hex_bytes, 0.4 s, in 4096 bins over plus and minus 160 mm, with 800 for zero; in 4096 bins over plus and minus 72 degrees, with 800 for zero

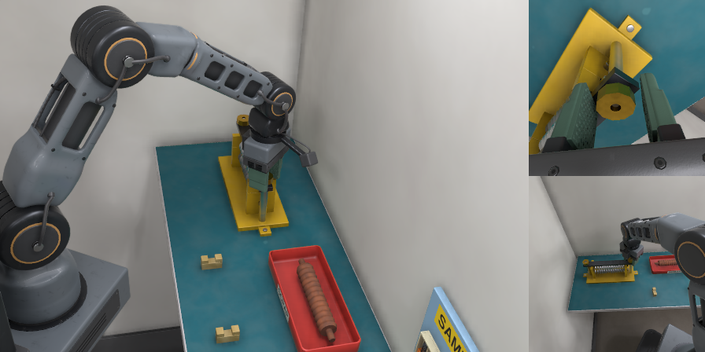R 48 772 1026, 0 100 0, -49 0 -87, 42. Camera 898, 4 60 80, 100 -6 0

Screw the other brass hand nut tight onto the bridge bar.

7FE8007FA8047FB316CC3
